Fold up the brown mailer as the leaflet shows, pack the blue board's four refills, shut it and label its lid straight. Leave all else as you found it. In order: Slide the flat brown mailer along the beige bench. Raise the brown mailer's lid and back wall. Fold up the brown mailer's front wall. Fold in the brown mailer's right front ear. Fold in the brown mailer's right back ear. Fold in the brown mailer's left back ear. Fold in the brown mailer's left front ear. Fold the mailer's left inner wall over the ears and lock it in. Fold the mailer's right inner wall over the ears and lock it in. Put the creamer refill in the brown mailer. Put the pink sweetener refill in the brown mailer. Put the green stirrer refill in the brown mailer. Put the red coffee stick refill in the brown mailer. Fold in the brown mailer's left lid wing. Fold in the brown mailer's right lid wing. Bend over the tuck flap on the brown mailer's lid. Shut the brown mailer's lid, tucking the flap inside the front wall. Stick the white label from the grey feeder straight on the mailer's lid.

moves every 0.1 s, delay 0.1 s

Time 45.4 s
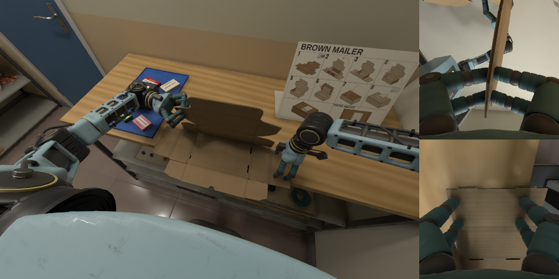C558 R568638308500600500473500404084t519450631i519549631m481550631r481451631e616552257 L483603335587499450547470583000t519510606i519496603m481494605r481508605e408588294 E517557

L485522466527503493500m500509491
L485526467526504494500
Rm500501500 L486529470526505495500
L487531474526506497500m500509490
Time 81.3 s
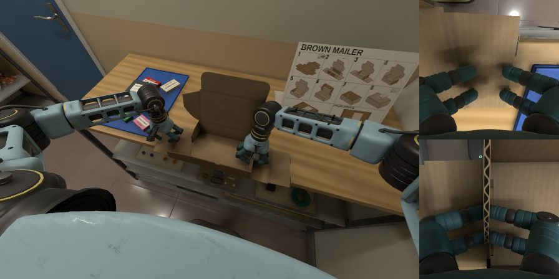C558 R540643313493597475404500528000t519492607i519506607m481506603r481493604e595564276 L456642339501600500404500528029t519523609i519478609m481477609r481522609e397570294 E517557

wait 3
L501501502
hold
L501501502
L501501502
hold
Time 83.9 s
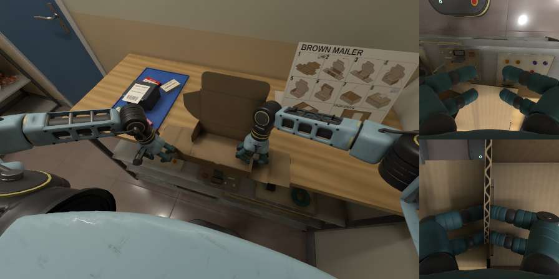C558 R540643313493597475404500528000t519492607i519506607m481506603r481493604e595564276 L455641318508600498404508527029t519523609i519478609m481477609r481522609e388563284 E517557

L540497521502500506500
L543499511502500504500
L542503499
L540506491
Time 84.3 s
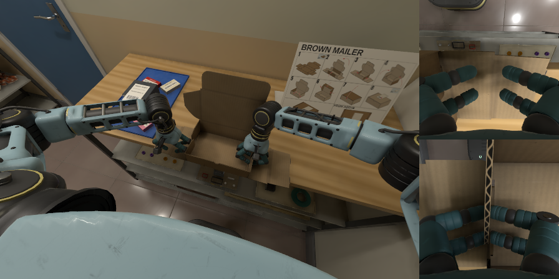C558 R540643313493596475404500528000t519492607i519506607m481506603r481493604e595564276 L468639326501600500404501528028t519523609i519478609m481477609r481522609e399572296 E517557

L531507486i500499500
L522507485
L512505490
L506503494
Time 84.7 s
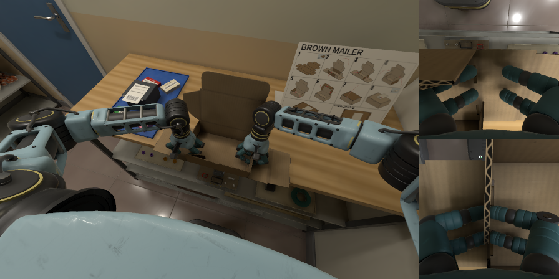C558 R540643313493596475404500527000t519492607i519506607m481506603r481493604e595564276 L479641322500600500404500528029t519523609i519478609m481477609r481522609e407578300 E517557

hold
L500501501
L493500506
L484500512
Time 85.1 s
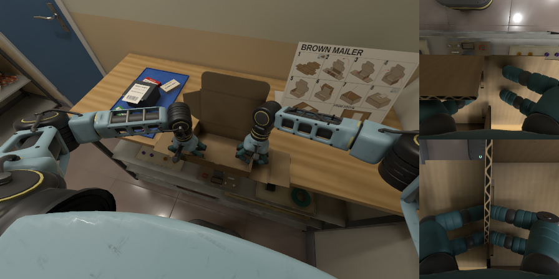C558 R540643313493596475404500527000t519492607i519506607m481506603r481493604e595564276 L481642320501600500404501528029t519523609i519477609m481477609r481522609e408578300 E517557

L472500516500500501500
L463499517
L457494514
L455488511500500500500t500501500i500499500m500499500r500501500
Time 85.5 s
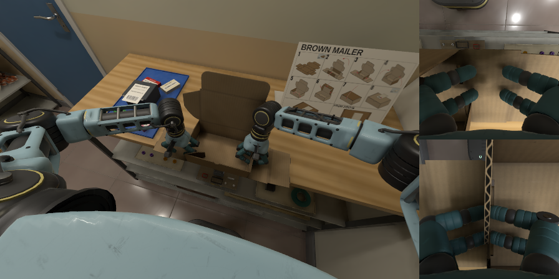C558 R540643313493596475404500527000t519492607i519506607m481506603r481493604e595564276 L472642325500600500404500528029t519523609i519477609m481477609r481522609e402575297 E517557

L456481507499500498500
L461478504498500496500t500502500i500498500m500498500r500502500
L474478501497500490500r500502500
L488481498495500485500t500502501i500498501m500498501r500503501
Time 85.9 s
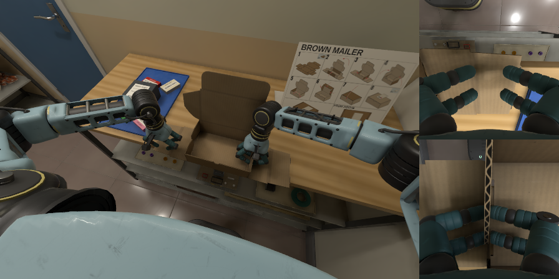C558 R540643313493596475404500527000t519492607i519506607m481506603r481493604e595564276 L456636328503600499404503528032t519524609i519476609m481476609r481523609e391565289 E517557

L497484496494500481500r500502501
L501485495493500479500t500502502i500498502m500498502r500502502
L502485495493500478500
L501487495493500479500t500503503i500496503m500496503r500503503
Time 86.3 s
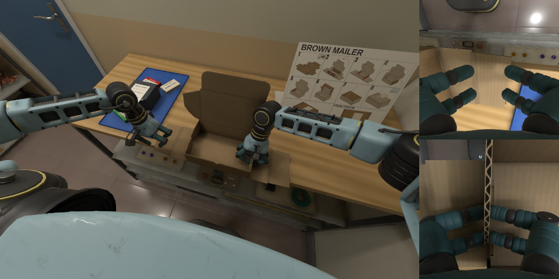C558 R540643313493596475404500528000t519492607i519506607m481506603r481493604e595564276 L453629326524597493407525527035t519526610i519474610m481475610r481526610e385557281 E517557

L496496493495500482500t500506505i500494505m500494505r500506505
L490506491496500486500
L486514490
L486517492
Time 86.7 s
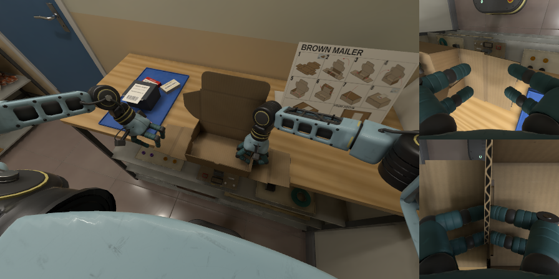C558 R540643313493596475404500528000t519492607i519506607m481506603r481493604e595564276 L452627323546588487415547525046t519531615i519469615m481469615r481531615e383551275 E517557

L491513495
L496507498
hold
hold
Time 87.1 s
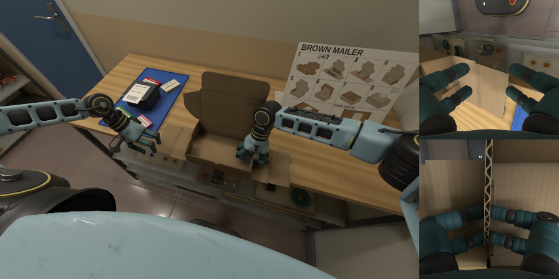C558 R540643313493596475404500528000t519492607i519506607m481506603r481493604e595564276 L448631320548587486417550524048t519532616i519468616m481468616r481532616e382549273 E517557

hold
L500515501
L499528502
L499534502
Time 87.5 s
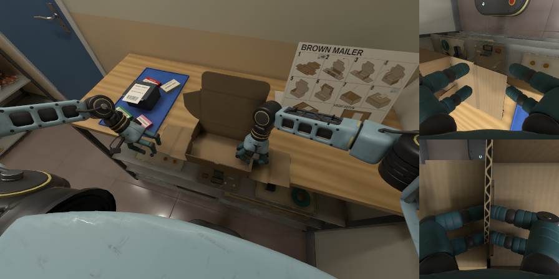C558 R540643313493596475404500527000t519492607i519506607m481506604r481493604e595564276 L448634320548587486417550524048t519532616i519468616m481468616r481532616e382550274 E517557

L500529501
L504518499
L509509498500500500500
L517502496
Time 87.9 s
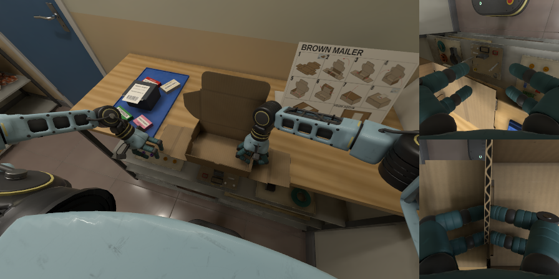C558 R540643313493596475404500527000t519492607i519506607m481506603r481493604e595564276 L448643320548587486417550524048t519532616i519468616m481468616r481532616e383555276 E517557

L522498495
L521490496
L517480499500500501500
L517468504501500503500
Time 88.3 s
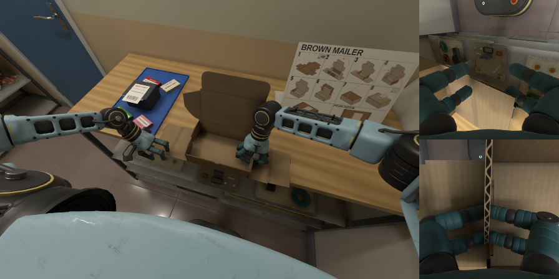C558 R540643313493596475404500528000t519492607i519506607m481506603r481493604e595564276 L454642318548587486417550524048t519532616i519468616m481468616r481532616e384556278 E517557

L522460507501500505500
L530457511502500506500
L537459512502501506500
L543464510501500506500e516515528
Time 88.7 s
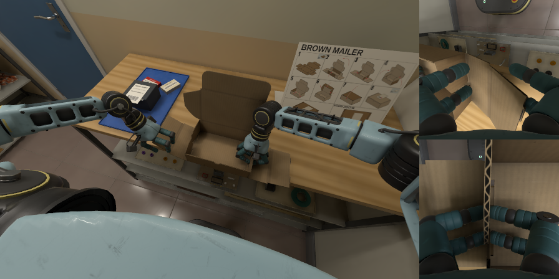C558 R540643313493596475404500528000t519492607i519506607m481506603r481493604e595564276 L462628321543590488414544525048t519532616i519468616m481468616r481533616e384555279 E517557

L547468506501500505500r500499499e521518532
L550474502501500504500e526518535
L553481498501500503500r500499499
L554491493
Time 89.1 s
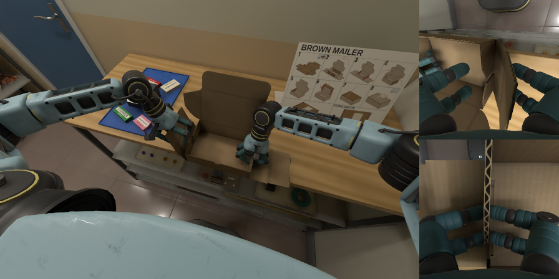C558 R540643313493596475404500528000t519492607i519506607m481506603r481493604e595564276 L479617323537592489411539526049t519533616i519468616m481468616r481532616e391562290 E517557

L552501490501500501500
L543511490t500499500
L529516493500500501500
L506506500499500498500t500499499
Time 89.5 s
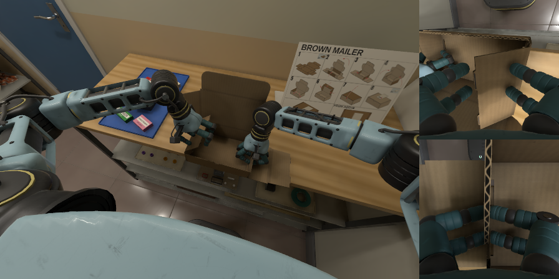C558 R540643313493596475404500528000t519492607i519506607m481506604r481493604e595564276 L495617319535593490411536526049t519533616i519468616m481468616r481532615e403569301 E517557

L483493506498500495500
L464482512498500492500r500501501
L455479514497500490500r500501501
L450482516497500490500
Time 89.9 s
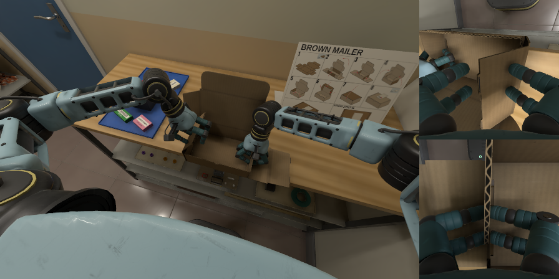C558 R540643313493596475404500527000t519492607i519506607m481506603r481493604e594564276 L489614321540591488413542525048t519531615i519468616m481468616r481532615e399567298 E517557

L448487517497500491500
L447494517498500493500
L447500517498500494500
L449509517498500495500
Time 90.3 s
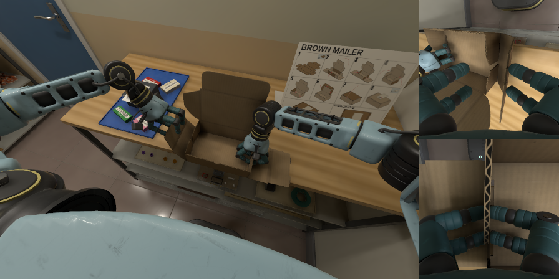C558 R540643313493596475404500527000t519492607i519506607m481506604r481493604e595564276 L470610327550585486418552524048t519532615i519468616m481468616r481532616e388558285 E517557

L453516516498500496500
L463528513
L474536509499500499500
L488537505
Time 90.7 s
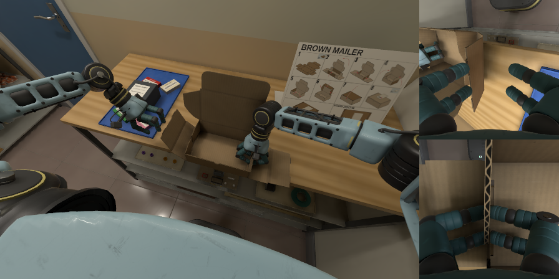C558 R540643313493596475404500527000t519492607i519506607m481506604r481493604e595564276 L454616332555582484421557523048t519532615i519468616m481468616r481532616e384553278 E517557

L497531501500500500500
L502520500
hold
hold
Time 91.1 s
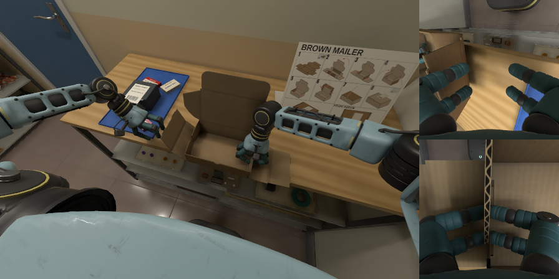C558 R540643313493596475404500527000t519492607i519506607m481506604r481493604e595564276 L452626332555582484422558523048t519532615i519468616m481468616r481532616e385556279 E517557

hold
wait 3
L502499501
hold
hold
